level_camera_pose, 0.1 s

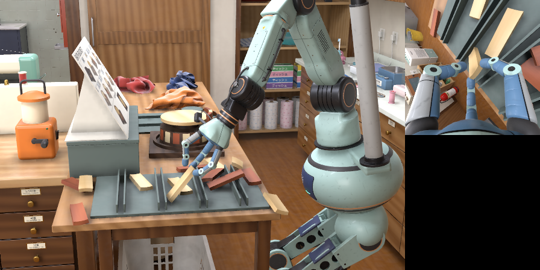R -30 529 1394, -60 79 -14, 77 61 18, 32, tips 0 -20 143, 24 10 145, -24 10 145. Base. Camera 633, 0 30 95, 100 0 0
R493632598440579486577561518032t500500500i500500500m500500500 B500500500

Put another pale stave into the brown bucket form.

R490630598452587489585549520017i489498496m511498496
